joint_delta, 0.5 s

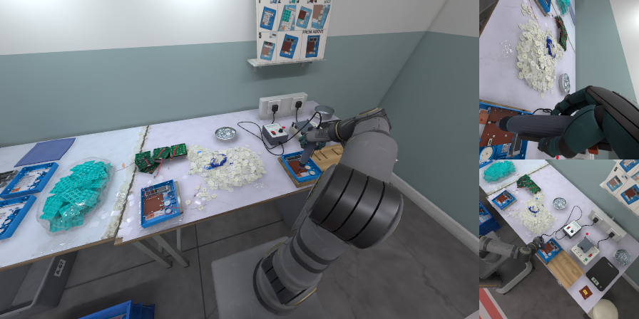R joints 80 2 24 100 46 71 -128, 383 -258 178, 36 -28 -89, 64 77 2, 31, tips 13 14 105, 20 58 106, 6 58 105. Torso joints 339. Base. Head -17 45. Camera 17 134 573, 68 -21 -71, -29 -96 0

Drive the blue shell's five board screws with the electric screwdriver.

R500499500499499501501485t500516497i499492498m500492497
